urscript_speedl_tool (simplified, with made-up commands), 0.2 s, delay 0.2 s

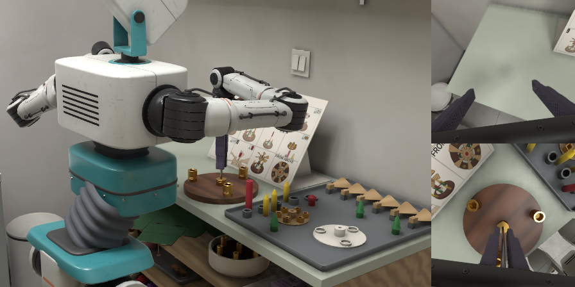R 27 533 1629, 0 100 0, -30 0 -95, 15. L -286 459 1931, 24 87 44, 88 0 -48, 128. Base. Camera 618, 1 28 96, 100 -2 0

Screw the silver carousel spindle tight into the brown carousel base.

right: speedl(in_tool([0.000, 0.000, -0.002, 0.00, 0.00, -1.80]), a=5)
right: rq_move(224)
left: speedl(in_tool([0.000, 0.000, 0.000, 0.00, 0.00, 0.00]), a=5)
left: rq_move(0)
set_base([0.000, 0.000, 0.00])
